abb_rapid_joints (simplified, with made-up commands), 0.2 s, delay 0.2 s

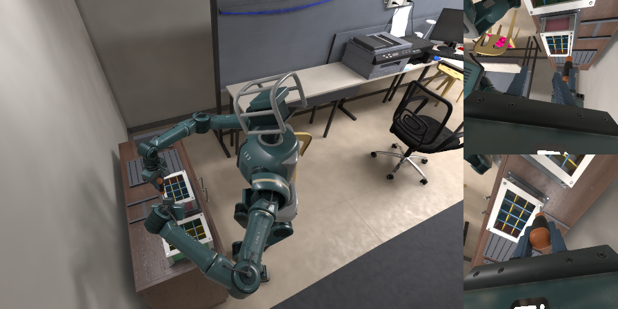R joints 99 -13 -82 46 93 -99 -100, 509 107 1087, -1 1 -100, 34 94 1, 29. L joints 109 78 -91 106 -43 82 -57, 389 258 1161, 1 -71 -71, 100 1 0, 46. Torso joints 419. Base. Camera 141 758 1975, 4 -69 -72, -100 -6 -1
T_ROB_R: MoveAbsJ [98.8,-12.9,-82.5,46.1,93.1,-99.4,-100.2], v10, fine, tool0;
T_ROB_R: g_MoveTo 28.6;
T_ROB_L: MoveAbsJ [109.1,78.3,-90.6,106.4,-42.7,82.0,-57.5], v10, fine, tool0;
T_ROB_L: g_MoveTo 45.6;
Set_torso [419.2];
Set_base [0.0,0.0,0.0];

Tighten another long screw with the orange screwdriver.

T_ROB_R: MoveAbsJ [98.7,-13.5,-83.2,45.3,93.2,-99.4,-124.5], v20, fine, tool0;
T_ROB_R: g_MoveTo 0.2;
T_ROB_L: MoveAbsJ [109.0,78.4,-90.6,106.4,-42.7,81.9,-57.5], v10, fine, tool0;
Set_base [0.0,-0.1,0.0];
